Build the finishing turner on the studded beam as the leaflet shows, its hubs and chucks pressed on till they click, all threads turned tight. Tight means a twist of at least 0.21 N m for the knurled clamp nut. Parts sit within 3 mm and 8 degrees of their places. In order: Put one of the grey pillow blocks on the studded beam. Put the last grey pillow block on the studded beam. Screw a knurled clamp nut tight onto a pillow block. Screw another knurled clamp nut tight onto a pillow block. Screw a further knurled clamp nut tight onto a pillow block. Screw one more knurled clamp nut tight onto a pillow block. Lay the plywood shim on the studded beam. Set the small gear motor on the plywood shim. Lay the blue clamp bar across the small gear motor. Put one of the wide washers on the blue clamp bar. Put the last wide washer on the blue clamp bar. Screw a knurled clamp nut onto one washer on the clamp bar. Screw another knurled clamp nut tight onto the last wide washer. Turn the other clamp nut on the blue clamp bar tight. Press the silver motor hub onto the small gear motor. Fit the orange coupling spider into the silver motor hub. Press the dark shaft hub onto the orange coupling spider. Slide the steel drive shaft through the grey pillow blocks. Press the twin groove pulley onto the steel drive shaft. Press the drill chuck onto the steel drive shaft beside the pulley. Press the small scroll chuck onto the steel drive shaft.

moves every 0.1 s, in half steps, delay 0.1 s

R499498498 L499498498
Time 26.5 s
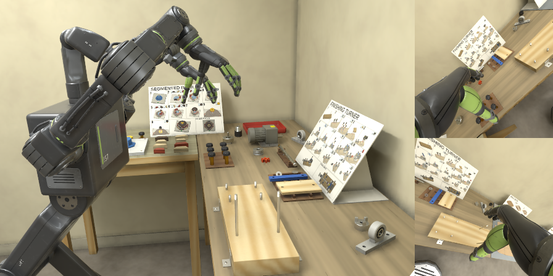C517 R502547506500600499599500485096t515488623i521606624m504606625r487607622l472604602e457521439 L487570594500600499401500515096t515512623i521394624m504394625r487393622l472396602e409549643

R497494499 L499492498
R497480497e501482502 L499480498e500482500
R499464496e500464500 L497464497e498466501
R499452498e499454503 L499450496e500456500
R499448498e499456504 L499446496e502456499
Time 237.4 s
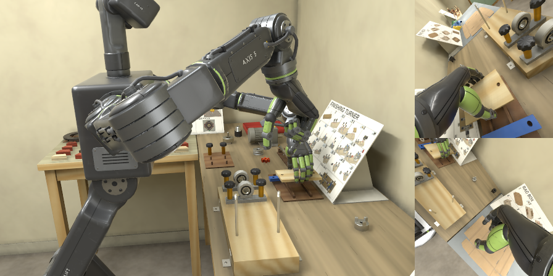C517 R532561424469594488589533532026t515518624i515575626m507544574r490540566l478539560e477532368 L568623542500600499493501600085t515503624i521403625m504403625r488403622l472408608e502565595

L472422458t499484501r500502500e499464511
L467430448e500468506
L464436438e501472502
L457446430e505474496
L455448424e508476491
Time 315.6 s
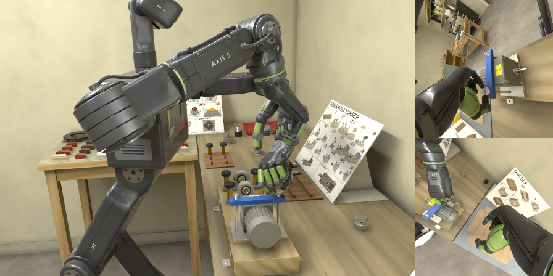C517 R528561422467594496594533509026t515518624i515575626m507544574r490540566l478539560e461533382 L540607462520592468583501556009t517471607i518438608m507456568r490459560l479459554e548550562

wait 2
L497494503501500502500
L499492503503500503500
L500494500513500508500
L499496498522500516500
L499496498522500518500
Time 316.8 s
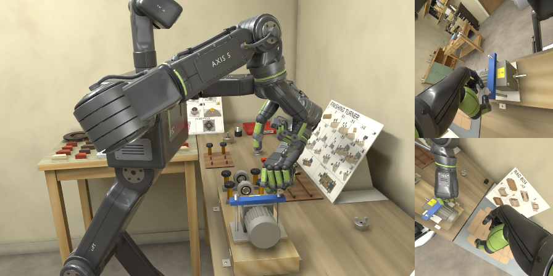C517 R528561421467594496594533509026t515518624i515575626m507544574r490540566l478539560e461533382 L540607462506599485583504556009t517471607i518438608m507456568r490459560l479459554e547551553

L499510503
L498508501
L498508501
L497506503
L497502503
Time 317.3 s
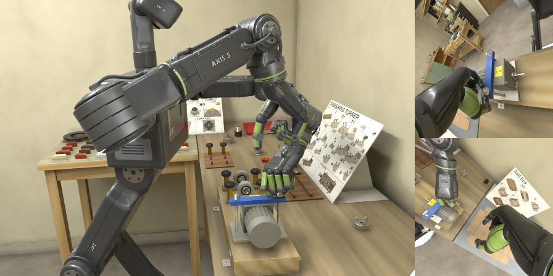C517 R528561421467594496594533509026t515518624i515575626m507544574r490540566l478539560e461533382 L540610462506599485583503556009t517471607i518438608m507456568r490459560l479459554e547553553

hold
hold
Li500502499
Lt500499500i500501500
Lt500501500i500499500
Lt500504501i500497500
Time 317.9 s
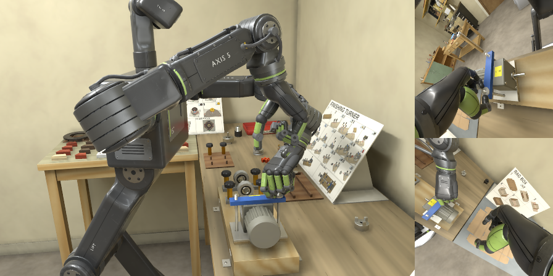C517 R528561421467594496594533509026t515518624i515575626m507544574r490540566l478539560e461533382 L540610462506599485583503556009t517471607i518437608m507456568r490459560l479459554e547553553

L499494503t500506500i500494500
L499488503i499493500m500500503r500500502l500500502
L499472503m500500505e499482498
L499460503m500500505e499476498
L499462504t499500499r500500502l500500502e499478498
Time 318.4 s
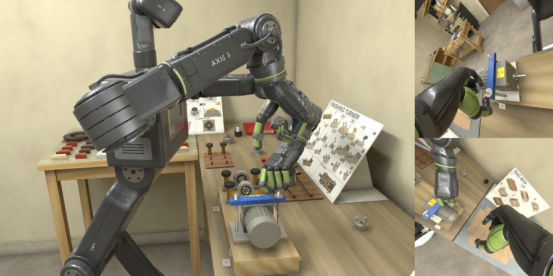C517 R528561421467594496594533509026t515518624i515575626m507544574r490540566l478539560e461532382 L540605462506599485583503556019t517477607i517430608m507457572r490458562l479459556e547549553

L497472505i500500499m500500502
L497484503r500500502
Lr500500502l500501501
hold
Lr500501501
L499498504t500501500l500501501
L502494514500498500500r500501501
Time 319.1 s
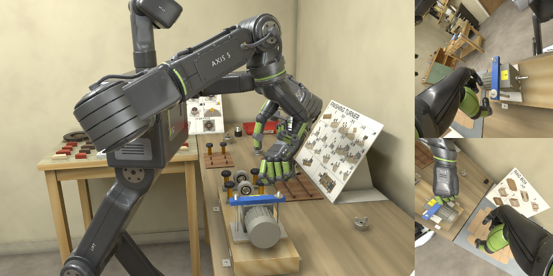C517 R528561421467594496594533509026t515518624i515575626m507544574r490540566l478539560e461533382 L540601462506599485583503556018t516477606i517430607m507457574r490459565l478460558e547547554

L507490529500494500500
L515488554501486502500
L522488577503478501500l501500500e502480579
L526492588503474501500e497476589
L527494592503472501500
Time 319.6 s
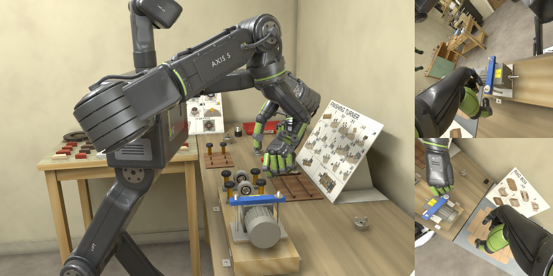C517 R528561421467594497594533509026t515518624i515575626m507544574r490540566l478539560e461533382 L544599473507599487577503564019t516477606i517430607m507457574r490460566l478461559e548545566

L527498592503470503500
L528500590503470503500
L529502592503470503500e474492586
L529504593503470501500e469494583
L530506595503470501500e464498580
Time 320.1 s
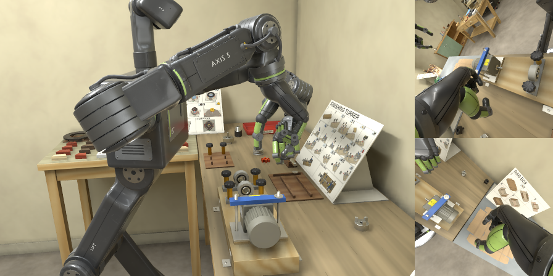C517 R528561422467594497594533509026t515518624i515575626m507544574r490540566l478539560e461533382 L552599498508599491556503583019t516477606i517430607m507457574r490460566l479461559e543542592

L528508596503470503500e461504577
L527508594503470503500e458504572
L529510593503470503500e456506566
L529514592501470504500e457510557
L529514592501470504500
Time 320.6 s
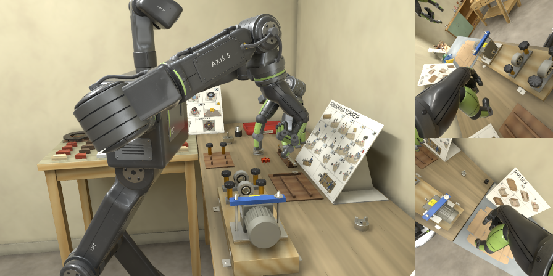C517 R528562422467594496594533509026t515518624i515575626m507544574r490540566l478539560e461533382 L560602524508600495529502596019t516477606i517430607m507457574r490460566l479461559e532543613

L529518593501470504500
L530522595503468503500
L529524593503468503500
L528528590501470502500
L528532588501470502500e464508526
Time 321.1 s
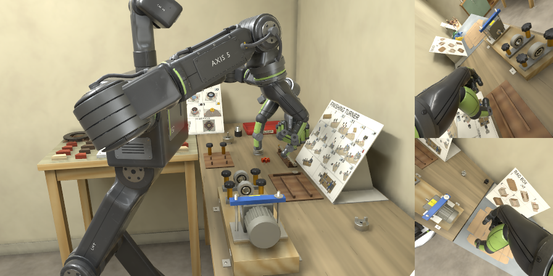C517 R528561422467594496594533509026t515518624i515575626m507544574r490540566l478539560e461533382 L569608549505600498500502600019t516477606i517430607m507457574r490460566l479461559e518547627

L529536585501470504500
L528542583501468504500
L525550578501468502500
L522558569501470502500
L517564555499472503500
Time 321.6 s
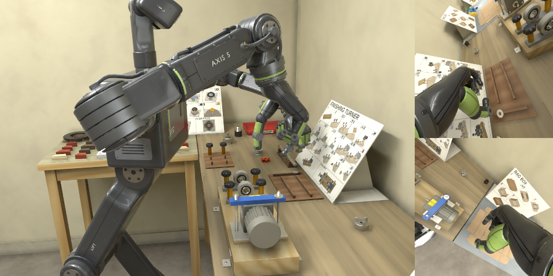C517 R528561422467594496594533509026t515518624i515575626m507544574r490540566l478539560e461533382 L577620573502600499470502595019t516477606i517430607m507457574r490460566l479461559e510551633

L513564540501478502500
L508556527500482500500
L504538511500488500500
L499522504
L498508501
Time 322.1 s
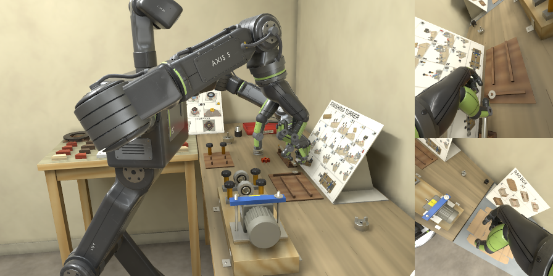C517 R528561422467594496594533509026t515518624i515575626m507544574r490540566l478539560e461533382 L580635583500600498452501588019t516477606i517430607m507457574r490460566l479461559e510556633

L498500501
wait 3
L497498499
L497496497
Le502490499
hold
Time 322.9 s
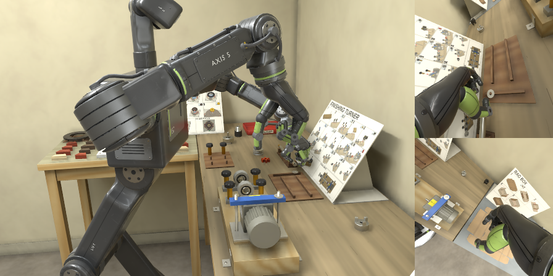C517 R528561422467594496594533509026t515518624i515575626m507544574r490540566l478539560e461533382 L580637583500600499452501588019t516477606i517430607m507457574r490460566l479461559e510556633

L499498498
hold
hold
L497502499
L497510499
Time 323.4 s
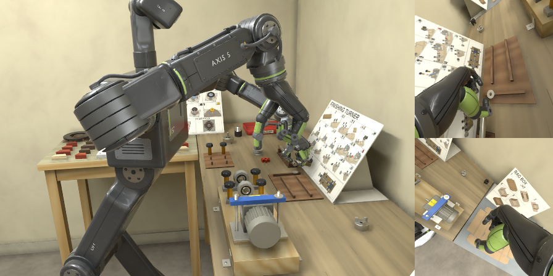C517 R528561422467594496594533509026t515518624i515575626m507544574r490540566l478539560e461533382 L580637582500600499452501588019t516477606i517430607m507457574r490460566l479461559e511555633

L500518500
L500526500
L497528499500498500500
L497526499
L500516500
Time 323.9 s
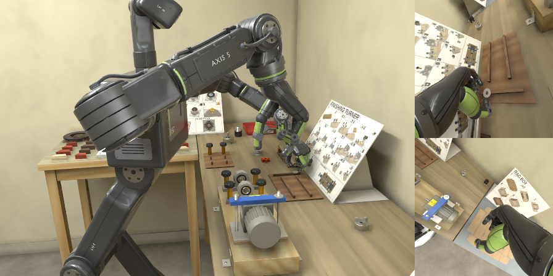C517 R528561422467594496594533509026t515518624i515575626m507544574r490540566l478539560e461533382 L580643582499600499451501587019t516477606i517430607m507457574r490460566l479461559e513557631

L498508501
L497502499
hold
hold
Lt501495500i500505500
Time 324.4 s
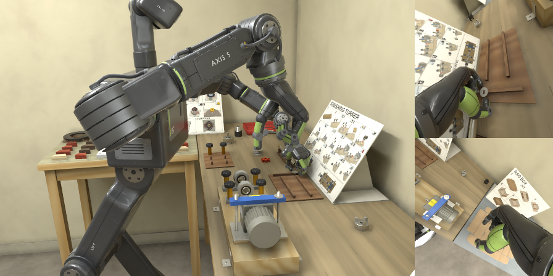C517 R528561422467594496594533509026t515518624i515575626m507544574r490540566l478539560e461533382 L581646582500600499451501587019t516477606i517430607m507457574r490460566l479461559e513559631

hold
Li501505500
Lt500498500i500505500
Lt500498500i500505500
Lt500499500i500502500
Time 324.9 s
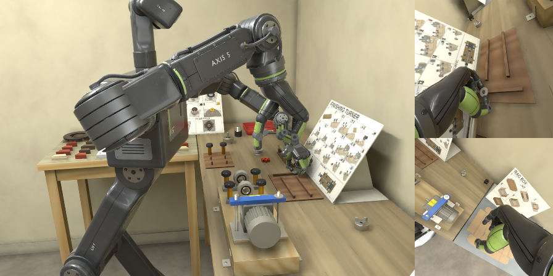C517 R528561422467594496594533509026t515518624i515575626m507544574r490540566l478539560e461533382 L581646582500600499451501587011t517472606i518436608m507457574r490460566l479461559e513559631

Lt500500499i500501499r500500499
Lt500498499i500502498m500500497r500500497l500500498
L498498501
L498494501t500497499i500504499m500500497r500500497l501500497
L497490499m500500497r500500497
L497482499t500497499m500500497l501500498
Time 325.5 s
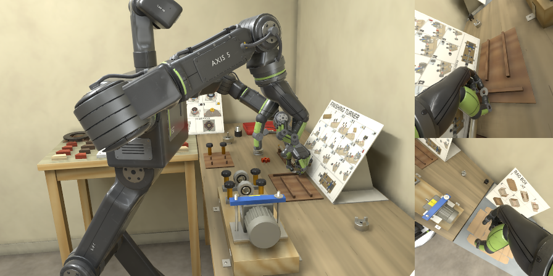C517 R528561422467594496594533509026t515518624i515575626m507544574r490540566l478539560e461533382 L581645582500600499451501587009t517471606i518437607m507457571r491460563l479461557e513558631

L497470499500502500500i501504499m500500497r499500497l500500498
L496450493500504500500m500500497l500500498
L489434485500506500500
L483422472500512500500m500499498r500499498l500499499
L477418461500516500500e490474507
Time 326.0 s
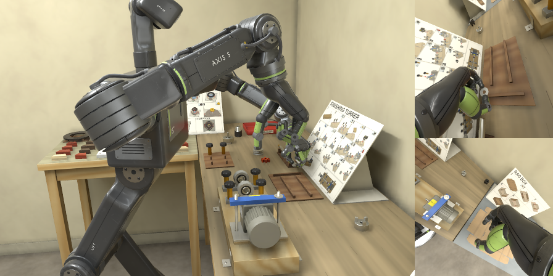C517 R528561422467594496594533509026t515518624i515575626m507544574r490540566l478539560e461533382 L580635580500600499453501588009t517470607i518437608m507456566r490460559l479461554e510555633

Re498496501 L471424448500516500500e495476504
L466434439500518500500m500500499r500498499l500499499e498480501
L459444435501518502500e505486496
L459448429500518500500e512484492
L455456424498518501500
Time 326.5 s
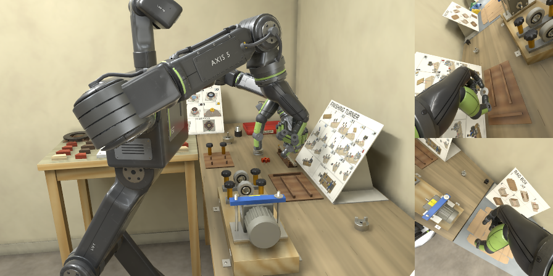C517 R528561422467594496594533509026t515518624i515575626m507544574r490540566l478539560e461532382 L571616566500600499468501595009t518470607i518437608m507456565r490458557l478459552e509549634

L454460420498518501500
L454466420500518500500
L451470419500518500500
L451472417498518501500e538476469
L450474415498518501500
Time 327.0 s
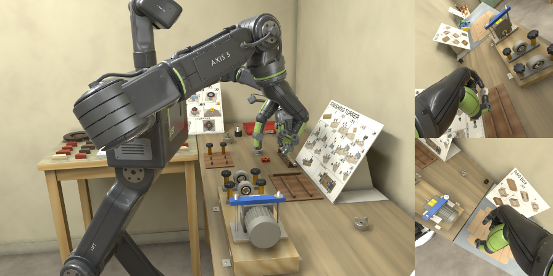C517 R528561422467594496594533509026t515518624i515575626m507544574r490540566l478539560e461532382 L559606545500600499485501599009t518470607i518437608m507456564r490458557l478459552e515546629

L450478415500518500500
L450482413500520500500
L449484411498520501500e552476440
L447486412498518501500
L450488413498518501500
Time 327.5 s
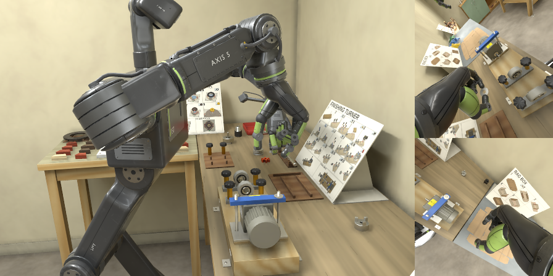C517 R528561422467594496594533509026t515518624i515575626m507544574r490540566l478539560e461532382 L545601521499600500503500600009t518470607i518437608m507456564r490458557l478459552e529539616

L450490415498518501500
L450492415500518500500e542480413
L451494417500518500500e536480409
L448496416498518501500e531488406
L448498414497518499500e527492406
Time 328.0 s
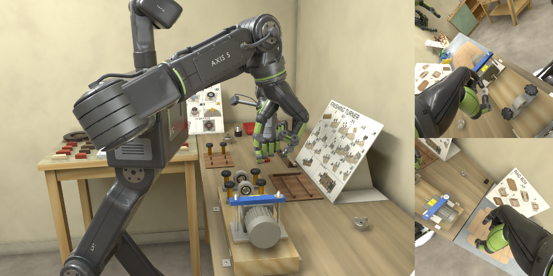C517 R528561422467594496594533509026t515518624i515575626m507544574r490540566l478539560e461532382 L532599497499600500521500598009t518470607i518437608m507456564r490458557l478459552e541533593

L451504417497518499500e521502399
L451506417498518501500e515506401
L452508421498518501500
L456512428499516498500
L462518441500512500500
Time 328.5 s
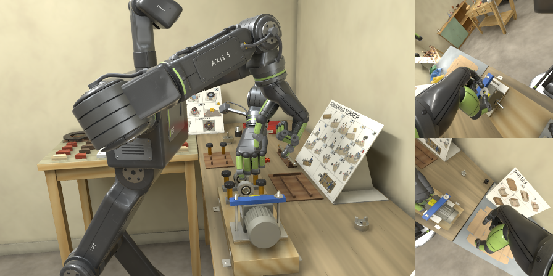C517 R528561421467594496594533509026t515518624i515575626m507544574r490540566l478539560e461532382 L519601473499600500538500593009t518470607i518437608m507456564r490458557l478459552e546533566

L470520453498508501500
L481518472
L490512488e498504480
Le497496490
hold
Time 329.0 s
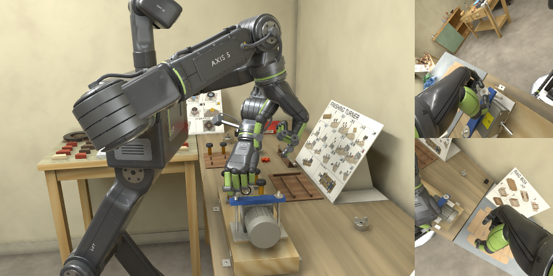C517 R528561421467594496594533509026t515518624i515575626m507544574r490540566l478539560e461532382 L512606461499600500543500590009t518470607i518437608m507456564r490458557l478459552e546537552

L499498503
hold
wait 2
L499498504
hold
L497498505
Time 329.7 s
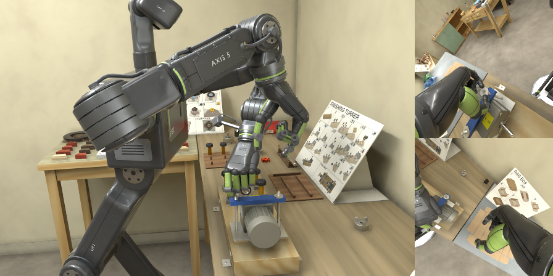C517 R528561421467594496594533509026t515518624i515575626m507544574r490540566l478539560e461532382 L512606461499600500543501590009t518470607i518437608m507456564r490458557l478459552e546537552

hold
hold
hold
L499500503501500502500
L499504503500500506500
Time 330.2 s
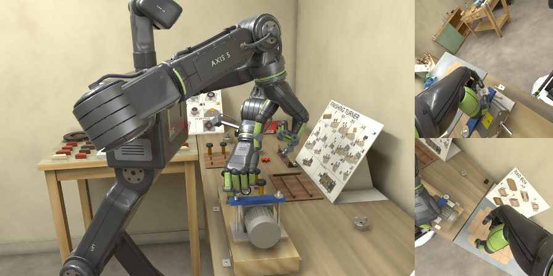C517 R528561421467594496594533509026t515518624i515575626m507544574r490540566l478539560e461532382 L512606462499600500543501590009t518470607i518437608m507456564r490458557l478459552e546537552

L499504503500500508500
L499504503
L498504501
L498508501
L499496503
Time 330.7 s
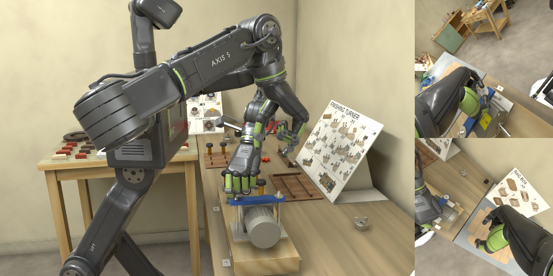C517 R528561422467594496594533509026t515518624i515575626m507544574r490540566l478539560e461532382 L512608462494600500543502590009t518470607i518437608m507456564r490458557l478459552e546541552

hold
L499494503
hold
hold
hold
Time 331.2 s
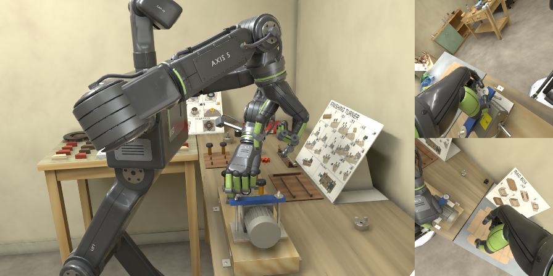C517 R528561421467594497594533509026t515518624i515575626m507544574r490540566l478539560e461532382 L512607462494600500543502590009t518470607i518437608m507456564r490458557l478459552e546540552

hold
L497496503
L497492503499500503500
L497492505495500506500
L498496507495500506500
L499500504497500505500
L499504503
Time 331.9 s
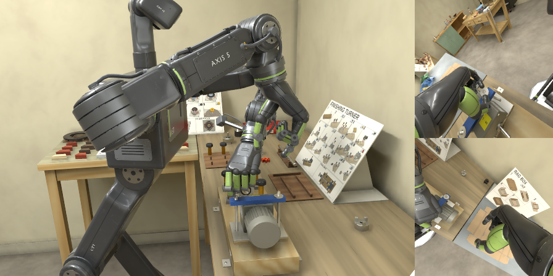C517 R528561422467594496594533509026t515518624i515575626m507544574r490540566l478539560e461532382 L512606462491600498543506590009t518470607i518437608m507456564r490458557l478459552e547543555

L496506501
L496508501
L499508503
L499508504
L499508503
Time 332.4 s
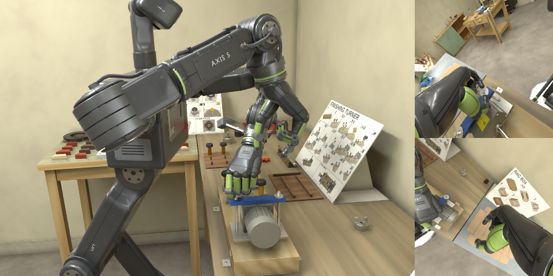C517 R528561421467594497594533509026t515518624i515575626m507544574r490540566l478539560e461532382 L512609462490599498543506590009t517470607i518437608m507456564r490458557l478459552e547544554

L497506503
hold
hold
Lt500499499i500503499
Lt500499500i500501500
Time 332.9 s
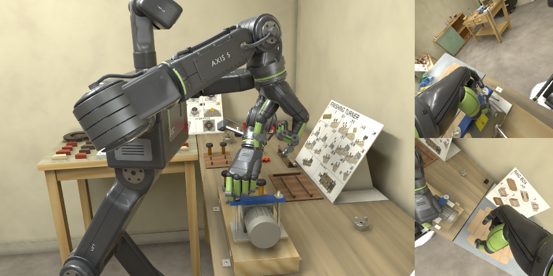C517 R528561421467594496594533509026t515518624i515575626m507544574r490540566l478539560e461532382 L512610462490599498543506590009t517470607i518437608m507456564r490458557l478459552e547545554

Lt500502500i500498500
L499498503t500504501i500496500
L499494503t499507500i499492500m500500501r500500501l500500501
L499488503m500501505r500501504l500501504
L499474503t500503499m500501507l500501503
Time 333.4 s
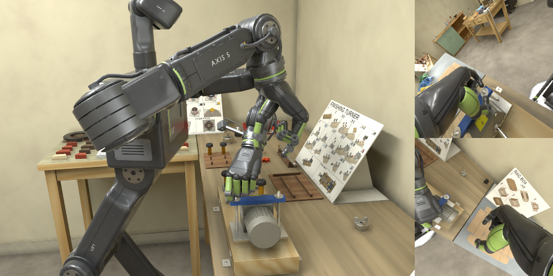C517 R528561422467594496594533509026t515518624i515575626m507544574r490540566l478539560e461532382 L512610462490599498543506590015t517474607i518433608m507456565r490458558l478459552e547545554

L499460503i500499499m500500506r500500504l500500503
L499462503m500500504r500500503l500500502
L497472503m500500503e497482499
L497484503r500500502l500500502
hold
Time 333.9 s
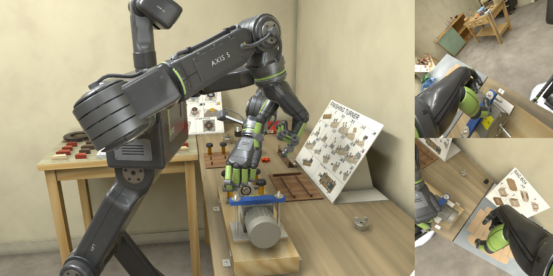C517 R528561422467594496594533509026t515518624i515575626m507544574r490540566l478539560e461532382 L512602462490600498543506590019t517477606i517429607m507457573r490459563l478460557e547541555

L499498503r500500502l501500501
Lr500501502l501501501
Lr500501501
Lt501501504i499497506
Lt501510514i498486515
Lt500523517i498474516
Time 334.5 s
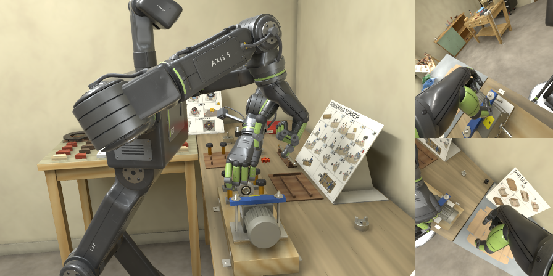C517 R528561421467594496594533509026t515518624i515575626m507544574r490540566l478539560e461532382 L512601462490600498543506590022t518478609i516427612m507457574r490459566l479461559e547540555

Lt498530511i499472508
Lt499523503
Lt498511500i500493499
Lt499505499i501498500
hold
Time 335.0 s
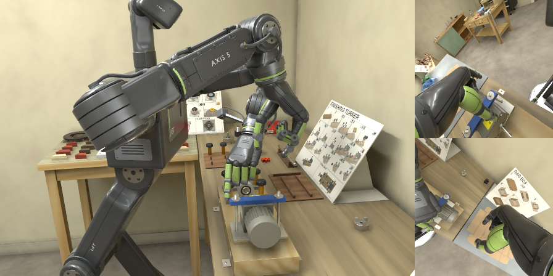C517 R528561421467594496594533509026t515518624i515575626m507544574r490540566l478539560e461532382 L512601462490600498543506590070t516511623i515395624m507457574r490459566l479461559e547540555

L499496503t499491501i500505502
L503490510t500484501i500512501
L509482522t500485501i500512501
L520476542499500498500t500489500i500511500
L531472559t500488500i500511500
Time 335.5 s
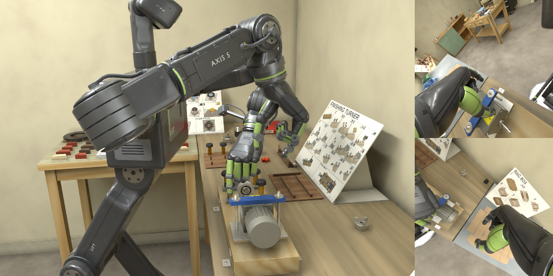C517 R528561421467594497594533509026t515518624i515575626m507544574r490540566l478539560e461532382 L514598467491600498543506590047t515495625i515409626m507457574r490459566l479461559e547539561

L540474573t500489500i500511500
L545480582501500497500t500496500i500510500e495500583
L547486584t500498500i500504500e490502581
L547490584501500497500t500502500e486510582
L548494586t500496499i500505499m500500499r500500499l500500499e481512579
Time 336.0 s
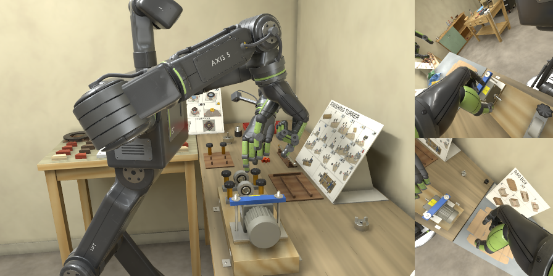C517 R528561422467594496594533509026t515518624i515575626m507544574r490540566l478539560e461532382 L526594486493600497543505590032t515486625i515422626m507457574r490459566l479461559e546540580

L548498586501500497500t500498500i500501500m499500500r500500501l500500501
L548500588t500496500i500505500r499500500l501500500
L548500586t499500500i500498500m500500501r500500501l500500501
L549502583501500497500
L547506582503500497500t500501500e471510553
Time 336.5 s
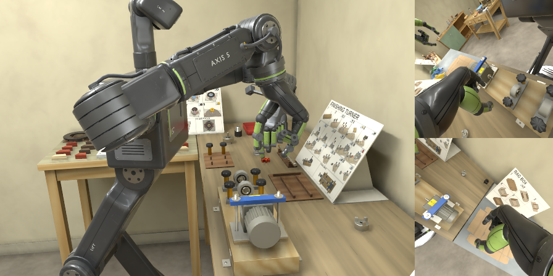C517 R528561422467594496594533509026t515518624i515575626m507544574r490540566l478539560e461532382 L539594509495600497543505590028t515483624i515424625m506457574r490460566l479461560e539544602

L547508584e471508547
L550510585501500497500e468506546
L548514586501500497500
L548516586
L547518582501500497500
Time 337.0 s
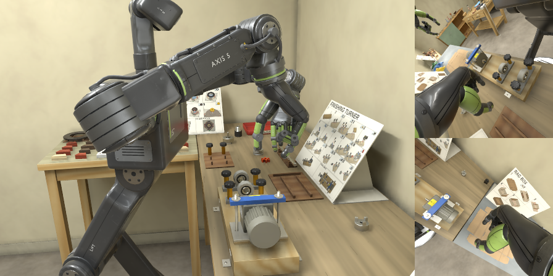C517 R528561422467594496594533509026t515518624i515575626m507544574r490540566l478539560e461533382 L553597532497600498543503590029t515484624i515422625m506457574r490460566l478461560e530548615

L546526580503500497500
L545532578e485512517
L542540573501502497500e489510512
L536550562e494512506
L528556550501500497500
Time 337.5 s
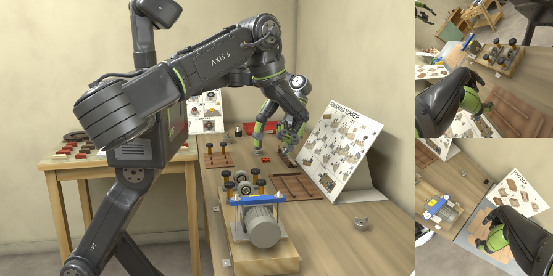C517 R528561422467594496594533509026t515518624i515575626m507544574r490540566l478539560e461532382 L566606553499600498544502590029t515484624i515422625m506457574r490460566l478461560e525552622

L517546533
L507530517
L502514506
hold
hold
